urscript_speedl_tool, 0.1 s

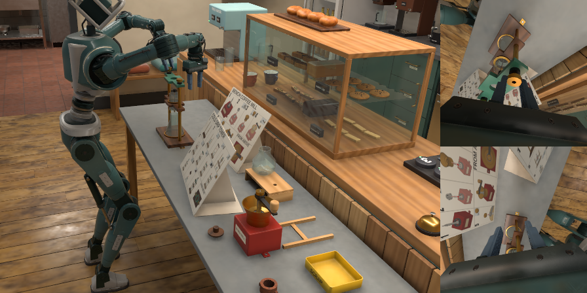R -96 646 2072, 0 100 0, -71 -1 -71, 47. L -236 631 2325, 31 92 -24, 68 -4 73, 27. Base. Camera 982, 1 42 91, 100 -3 0

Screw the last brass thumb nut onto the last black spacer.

speedl(in_tool([0.000, 0.000, 0.000, 0.00, 0.00, 0.00]), a=5) # right
rq_move(146) # right
speedl(in_tool([0.007, 0.000, 0.008, 0.00, 0.00, 0.00]), a=5) # left
rq_move(215) # left
set_base([0.000, 0.000, 0.00])
